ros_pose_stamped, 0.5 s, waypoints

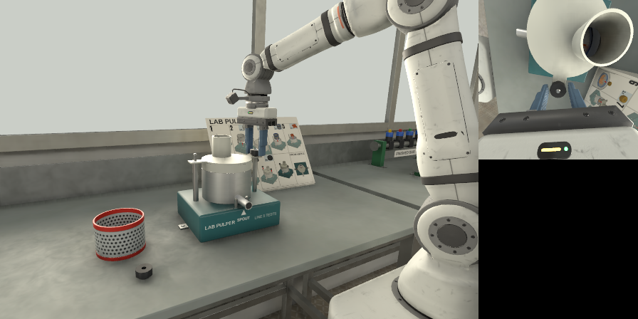R 495 162 193, 0 0 -100, 96 26 0, 39. Camera -162 568 332, 86 -46 -21, -47 -88 2
pose: {position: {x: 0.4947, y: 0.1624, z: 0.1927}, orientation: {x: -0.607, y: -0.795, z: 0.000, w: 0.001}}
gripper: {position: 0.0387}

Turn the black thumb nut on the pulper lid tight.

pose: {position: {x: 0.4941, y: 0.1624, z: 0.1931}, orientation: {x: -0.056, y: -0.998, z: -0.004, w: 0.004}}
